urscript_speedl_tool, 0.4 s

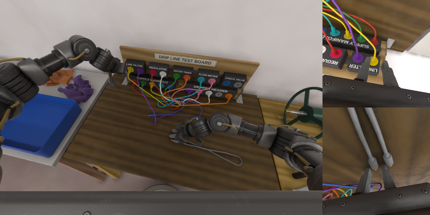R 66 707 329, -51 82 24, -43 0 -90, 26. L -212 505 597, 12 80 58, -98 0 21, 28. Base. Head 0 54. Camera 723, 0 81 58, 100 0 0

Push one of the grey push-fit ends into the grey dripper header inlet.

speedl(in_tool([0.043, 0.001, -0.030, 0.01, -0.01, -0.01]), a=5) # right
rq_move(212) # right
speedl(in_tool([0.000, 0.000, 0.000, 0.00, 0.00, 0.00]), a=5) # left
rq_move(190) # left
set_base([0.000, 0.000, 0.000])
set_head([0.00, 0.00])
